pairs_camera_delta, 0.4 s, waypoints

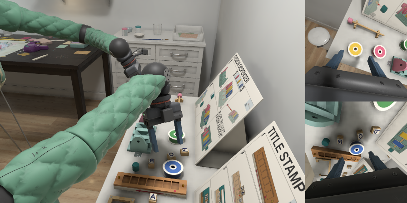R 47 130 706, 18 97 13, 91 -22 36, 74. L -32 -73 1070, 54 76 37, -1 45 -90, 74. Base. Camera 549, 1 -87 -49

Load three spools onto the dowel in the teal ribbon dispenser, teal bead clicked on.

R: position x=+3 y=+22 z=+7 rotation rx=-3.4 ry=-2.6 rz=-0.9 | L: position x=+11 y=+20 z=+10 rotation rx=+2.3 ry=+3.4 rz=-0.3 grip=-1 | base forward=+0 left=+0 turn_left=+0.0
